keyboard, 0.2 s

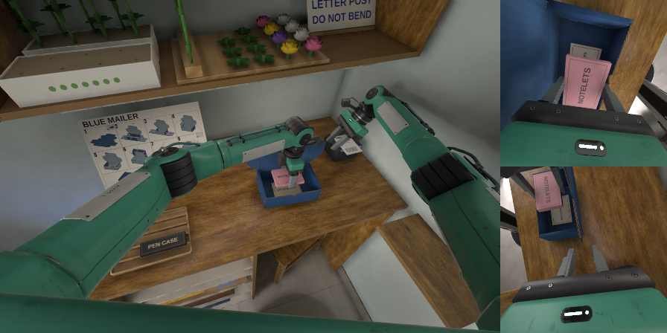R 313 583 615, -54 84 -10, -19 0 98, 33. L 137 638 500, -1 100 -1, 18 -1 -98, 73. Base. Camera 743, 0 76 65, 100 0 0

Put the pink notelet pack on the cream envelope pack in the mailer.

L> d8 f2 w3 x3
